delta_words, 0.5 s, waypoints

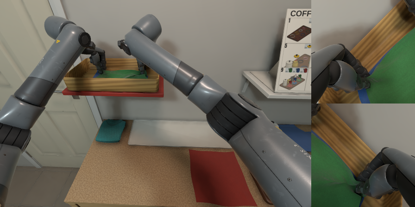R -64 265 588, -2 100 6, -18 -7 98, 0, tips 17 36 125, 24 51 125, 6 50 125, -13 41 60. L -253 264 594, 2 100 8, -25 9 -96, 0, tips 16 -39 125, 24 -53 126, 6 -51 124, -13 -40 59. Base. Head 6 38. Camera 673, 0 62 79, 100 0 0

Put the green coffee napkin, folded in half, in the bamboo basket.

R up 15 near 6 tipaway 0t504537483i498482492m500483490r500501497 L left 1 up 17 near 5 tipaway 0t505463482i498520491m500515491r500498497 B500500500
